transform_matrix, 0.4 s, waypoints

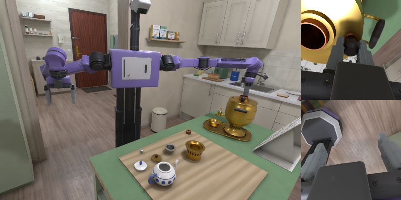R 320 -430 283, 0 0 -100, 0 -100 0, 94. L 385 729 286, 0 0 -100, -64 77 0, 26. Base. Camera 1149 -284 578, -88 34 -34, 34 94 6
right matrix: 1.000 0.000 0.000 0.320 0.000 -1.000 0.000 -0.430 0.000 0.000 -1.000 0.283; gripper: 0.094
left matrix: -0.767 -0.642 0.002 0.385 -0.642 0.767 0.001 0.729 -0.002 0.000 -1.000 0.286; gripper: 0.026
base: 0.000 0.000 0.000

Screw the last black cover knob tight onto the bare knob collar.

left matrix: -0.981 -0.194 0.004 0.385 -0.194 0.981 0.001 0.729 -0.004 0.000 -1.000 0.284; gripper: 0.000
base: 0.000 0.000 0.001
